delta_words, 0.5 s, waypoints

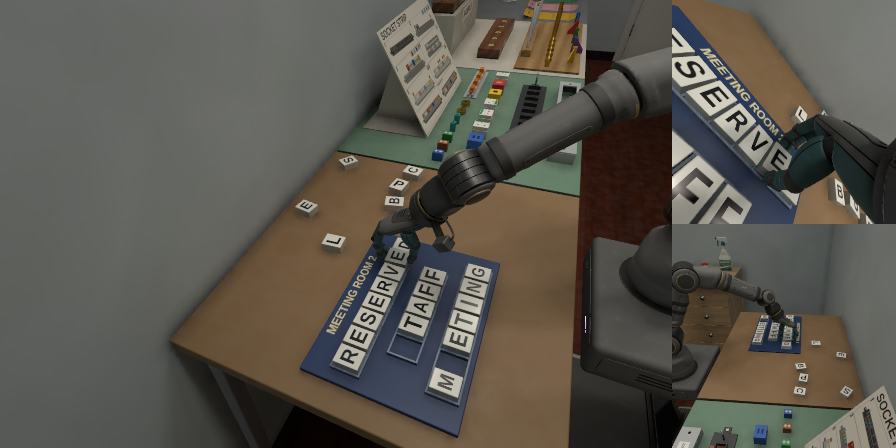R 78 522 513, 8 100 4, -90 6 43, 34, tips 13 16 104, 17 62 105, 3 63 105. Base. Camera 556, -4 65 76, 100 6 0

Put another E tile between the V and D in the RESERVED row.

R right 4 down 10 away 2 tipnear 3 tipleft 5 close 15t503527492i500483496m500491498 B500500500
